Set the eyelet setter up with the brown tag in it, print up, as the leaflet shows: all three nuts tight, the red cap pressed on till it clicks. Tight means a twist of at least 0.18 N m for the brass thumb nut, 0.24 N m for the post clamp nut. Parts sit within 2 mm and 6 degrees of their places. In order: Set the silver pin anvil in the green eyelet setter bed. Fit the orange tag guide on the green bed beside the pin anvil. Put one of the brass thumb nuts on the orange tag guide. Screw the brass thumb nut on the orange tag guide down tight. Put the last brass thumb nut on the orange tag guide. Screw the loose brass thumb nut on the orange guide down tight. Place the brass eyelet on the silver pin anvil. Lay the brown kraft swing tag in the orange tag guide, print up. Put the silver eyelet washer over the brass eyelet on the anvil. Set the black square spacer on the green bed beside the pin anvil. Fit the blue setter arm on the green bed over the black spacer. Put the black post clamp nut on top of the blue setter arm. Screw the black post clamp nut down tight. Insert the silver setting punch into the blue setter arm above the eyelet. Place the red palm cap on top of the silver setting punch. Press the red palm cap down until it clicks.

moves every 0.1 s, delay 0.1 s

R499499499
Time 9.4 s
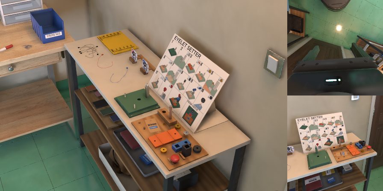C536 R586726369500600500421500562110e522639310

B501501500
B503505500
R500500500 B507510500
B510516500
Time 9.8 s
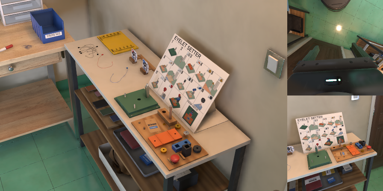C536 R585726371500600500421500562110e521639310

B513521500
B516525500
B519530500
B522534500
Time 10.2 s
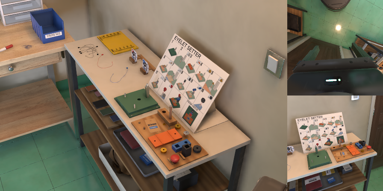C536 R582726382500600500421500562110e518639320

B525538500
B528542500
B530546500
B531549500
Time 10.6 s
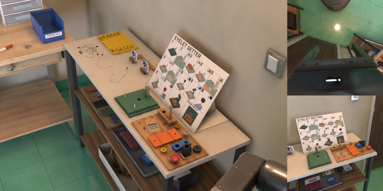C536 R575726401500600500421500562110e511639339

B533551499
B535554499
B537556500
B538558500
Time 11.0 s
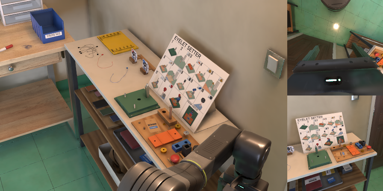C536 R566726427500600500421500562110e503639364

B538560500
B539561500
B539561500
B539560500
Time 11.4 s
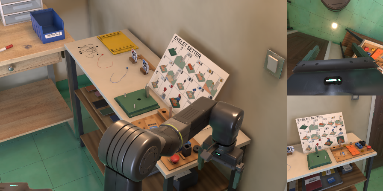C536 R556726457500600500421500562110e492639394

B539560500
B539559500
B538558499
B537557499
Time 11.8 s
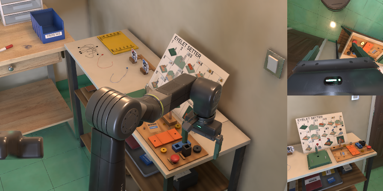C536 R545726487500600500421500562110e482639424

B535555500
B533552500
B532549500
B530546500
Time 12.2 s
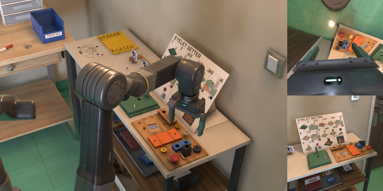C536 R536726514500600500421500562110e473639451

B528543500
B525539500
B522534500
B519530500
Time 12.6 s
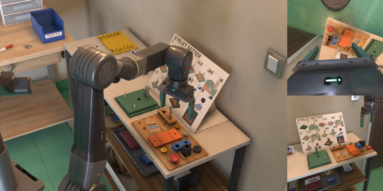C536 R529726535500600500421500562110e465639473

B517526500
B514521500
B510516500
B507511500
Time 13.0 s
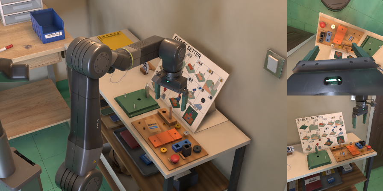C536 R525726547500600500421500562110e461639486

B504506500
hold
hold
hold
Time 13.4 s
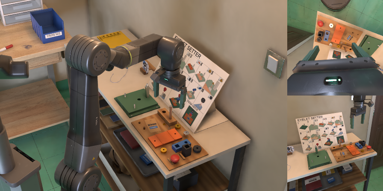C536 R524726549500600500421500562110e460639490

hold
hold
R502498501
R506498502500500500460
R511506504500501500460
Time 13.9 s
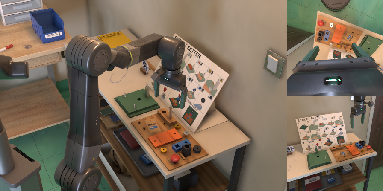C536 R525726550500600500421500562110e460639490

R516517507500503500460
R521527510500504500500
R525533511500505500500
R526536511500505499460
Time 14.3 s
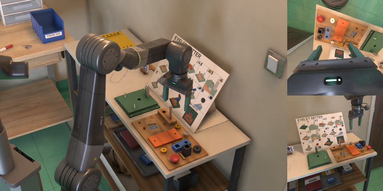C536 R533735553499600500424500565079e466642496

R525536511500505499469
R523534510501505499500
R520532508501504500500
R513525505
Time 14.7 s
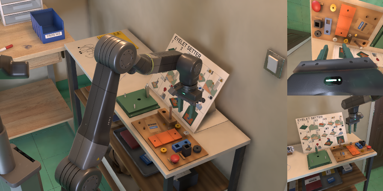C536 R544751558500600500430500571039e477648507

R506517503500501499500
R501508501
hold
hold
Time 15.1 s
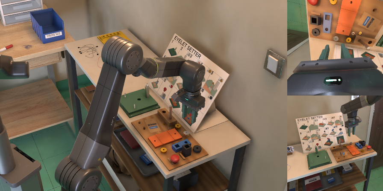C536 R547757559500600500431500572039e482652512

hold
hold
R499498499
hold
hold
R499499499
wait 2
R498509499
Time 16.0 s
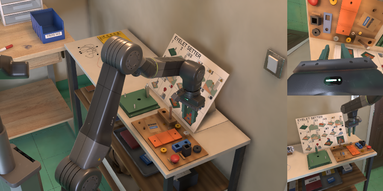C536 R547757559500600500431500572039e482652511

R498519500
R497525500
R497528500
R498528500
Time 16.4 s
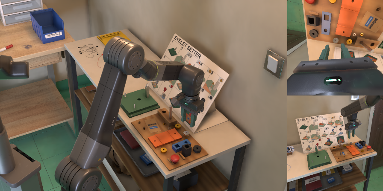C536 R546764559500600500431500572039e484654514

R498527499
R499520499
R499513499
R499506499
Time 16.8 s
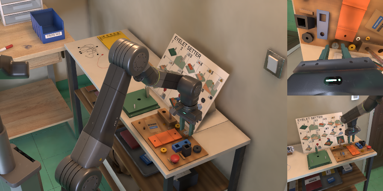C536 R546775560500600500431500572039e487657518

hold
hold
R500499500500500500475
hold
hold
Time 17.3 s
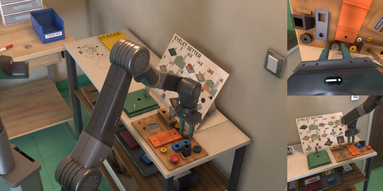C536 R546777560500600500431500572039e488658519

hold
hold
hold
hold
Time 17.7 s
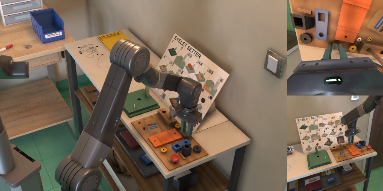C536 R546777560500600500431500572023e488658519

hold
R499491499
R499480499
R499467499
R499458500
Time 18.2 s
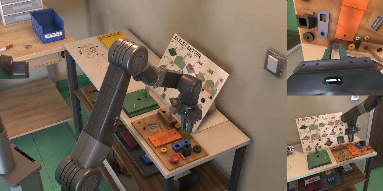C536 R546771560500600500431500572023e487656517

R497455503
R494457506
R490464511
R487473515
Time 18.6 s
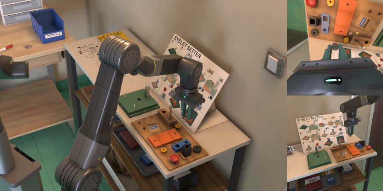C536 R544753562500600500431500572023e480651511

R483483519
R480490522
R476499527
R473505532
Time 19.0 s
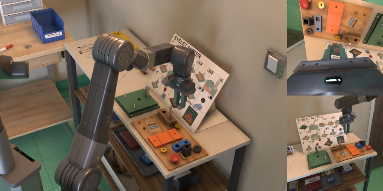C536 R536746571500600500431501572023e475649512

R470509536
R468509537
R467510537
R468510538
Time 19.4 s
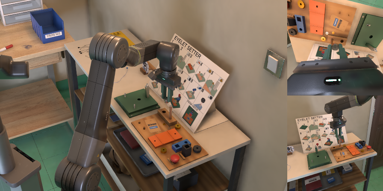C536 R523750587501600499431501572023e472652520

R468510538
R468509538
R468510537
R468511536
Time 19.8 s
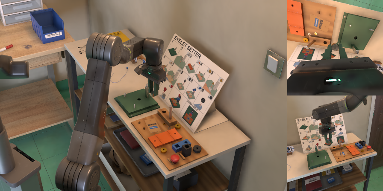C536 R509755604501600499431501572023e467657530

R470514534
R473517531
R480523524
R487527515
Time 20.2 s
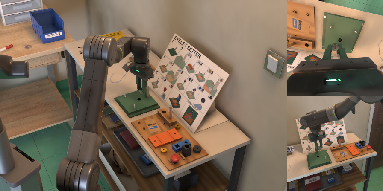C536 R496762619501600499431501572023e462665541

R493525506
R498519501
R500509499
hold
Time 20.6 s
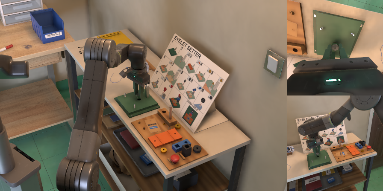C536 R494773622500600499431501572023e461670547

R500499498
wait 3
R501499499
hold
R501499498
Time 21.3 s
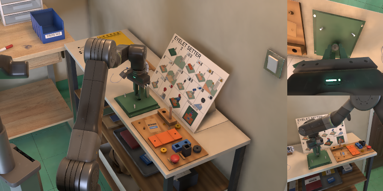C536 R494773622500600500431501572023e461670547

hold
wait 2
R501499499
R501500499
R501502499
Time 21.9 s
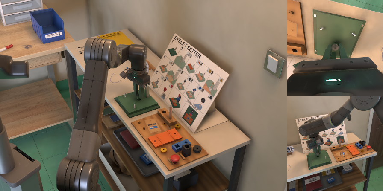C536 R494773622500600500431501572023e461670547

R500503499
R500505499
R500505499
R500505499
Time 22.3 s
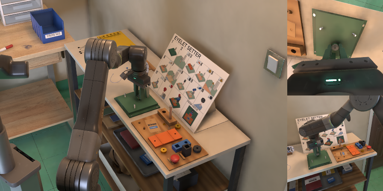C536 R494775622500600500431501572023e462671548

R500504498
R500502498
hold
hold
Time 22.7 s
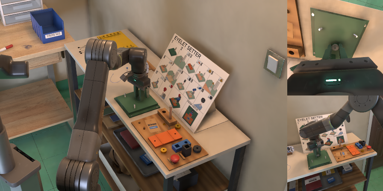C536 R494777622500600500431500572023e462672548

R500500499500501500510
R500500499500501500509
R500499499
hold
hold
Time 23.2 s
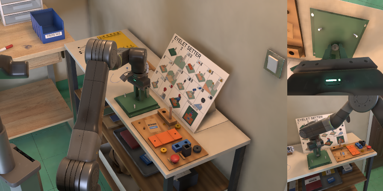C536 R494777622500600500431501573028e462672549

hold
R500494498
R500485498
R502481495500500500540
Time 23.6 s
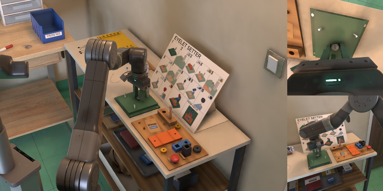C536 R494776622500600499431501573032e462672548

R505482490500500500540
R511487480500501500540
R518492467500504500540
R522496458500506500521
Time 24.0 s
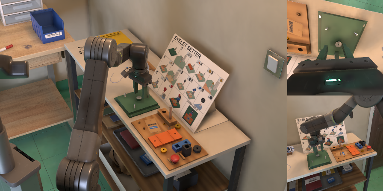C536 R497769618500600499432501573059e462667543

R524498454500506500500
R525500453500506500500
R525500452500507500500
R524500453500507500500
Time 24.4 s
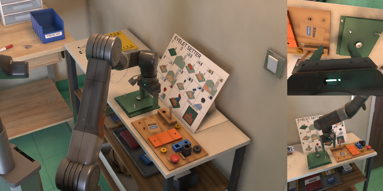C536 R507769599500600500439500579080e467659533

R524500453500507500500
R524501453500507500500
R525501453500506500500
R524502455499506500500
